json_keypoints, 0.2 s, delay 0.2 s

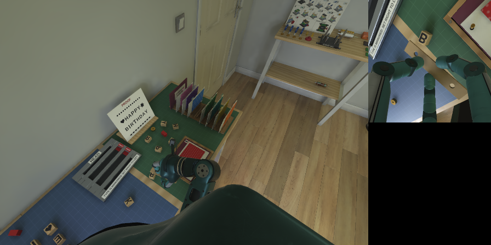R 305 -210 106, 42 14 -90, -87 -24 -44, 22, tips 0 -19 153, 17 10 153, -17 10 153. Base. Head -52 52. Camera 77 -59 768, 39 -49 -78, -78 -62 0
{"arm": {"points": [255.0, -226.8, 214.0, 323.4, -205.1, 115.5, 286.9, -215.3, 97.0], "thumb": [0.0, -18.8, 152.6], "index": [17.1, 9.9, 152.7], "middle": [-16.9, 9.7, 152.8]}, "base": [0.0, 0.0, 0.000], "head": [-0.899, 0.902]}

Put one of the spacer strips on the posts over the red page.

{"arm": {"points": [224.5, -285.8, 195.9, 293.4, -280.0, 97.0, 269.6, -281.8, 84.0], "index": [9.0, 5.8, 149.6], "middle": [-9.2, 4.9, 149.0]}, "base": [0.0, 0.0, -0.001]}
